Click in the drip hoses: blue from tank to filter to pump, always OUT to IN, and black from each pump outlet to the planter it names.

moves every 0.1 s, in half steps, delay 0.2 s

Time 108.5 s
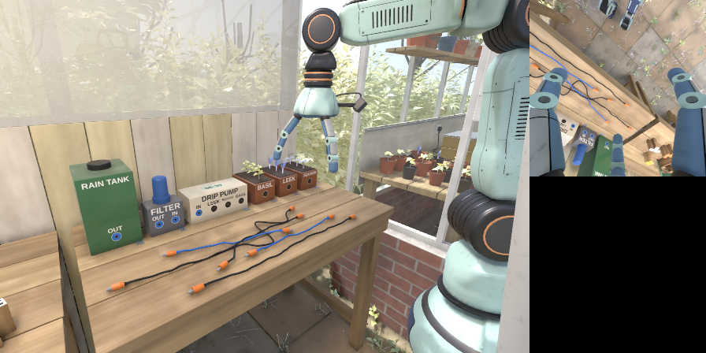C518 R531540398501600500436501423142t500418647i571541647m429541647e616473379

hold
B504502500
B514508500
B528515500
B540521500
B547525500
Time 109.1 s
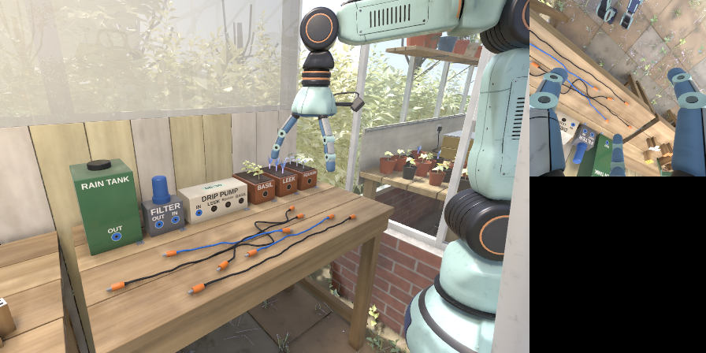C518 R528539398500600500436500423142t500418647i571541647m429541647e613473380

B549526500
B546524500
B540521500
B529516500
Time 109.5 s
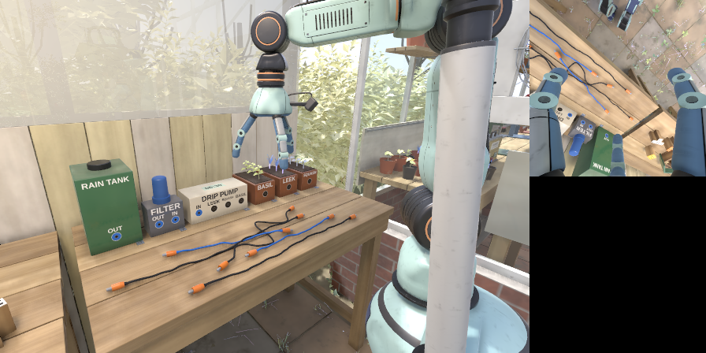C518 R504540403501600500436501423142t500418647i571541647m429541647e592473384

B516509500
hold
hold
hold
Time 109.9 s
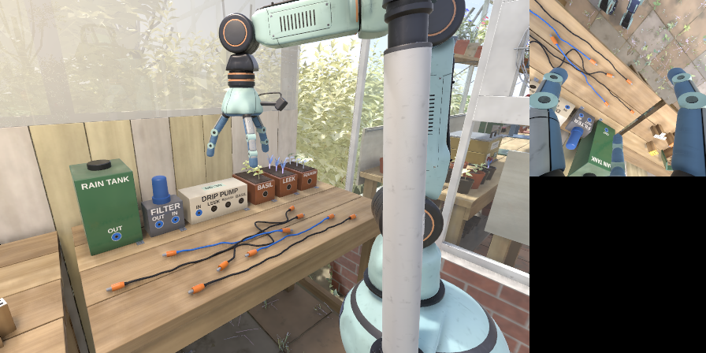C518 R491540406502600500436501423142t500418647i571541647m429541647e577473388

hold
hold
hold
hold
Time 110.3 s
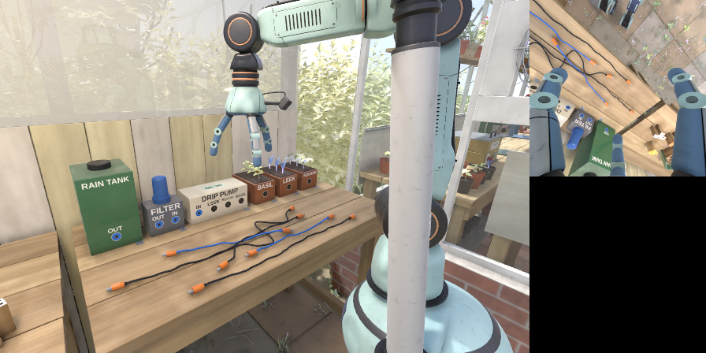C518 R492540406501600500436501423142t500418647i571541647m429541647e577473388

hold
R500508500e500508500
R500522500e500522500
R502534499e498538501
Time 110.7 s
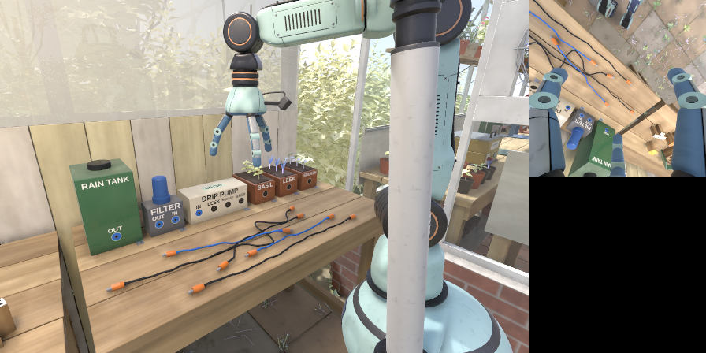C518 R492540406501600500436501423142t500418647i571541647m429541647e577473388

R503544497500500500500e500546503
R502550499e498546501
R498550501e498544501
R498540501e498540501
